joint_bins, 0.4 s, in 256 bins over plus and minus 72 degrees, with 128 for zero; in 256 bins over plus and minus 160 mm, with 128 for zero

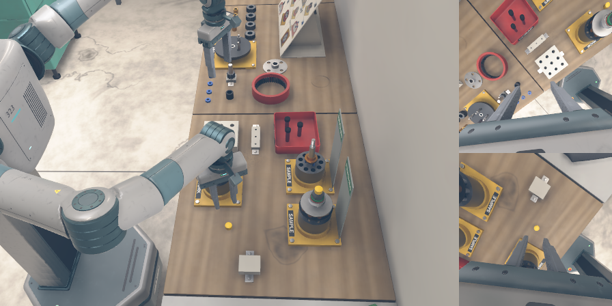R joints 99 27 -107 87 -81 78 -55, 673 -141 122, 0 0 -100, -92 -39 0, 40. L joints 113 45 -107 93 -74 89 15, 638 305 251, 0 0 -100, -51 -86 0, 80. Torso joints 727. Base. Camera 783 -798 1094, -8 65 -76, 100 5 -6

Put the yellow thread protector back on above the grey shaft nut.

121 129 127 125 123 124 54 80 128 128 128 128 128 128 128 160 128 128 128 128
